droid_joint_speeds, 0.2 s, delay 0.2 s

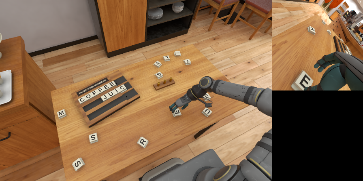R joints 78 62 58 103 -19 51 -98, 414 -110 50, 1 0 -100, 21 98 1, 47, tips 13 10 105, 20 69 105, 5 69 105. Torso joints 594. Base. Camera 187 256 794, 49 -24 -84, -43 -90 0

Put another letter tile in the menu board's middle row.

[-0.05, 0.10, -0.08, -0.05, -0.05, -0.05, -0.03, 0.42, 0.000, 0.000, 0.000, 0.000, 0.000, 0.000, 0.000, 0.000, 0.000, 0.000, 0.000, 0.000, 0.00]
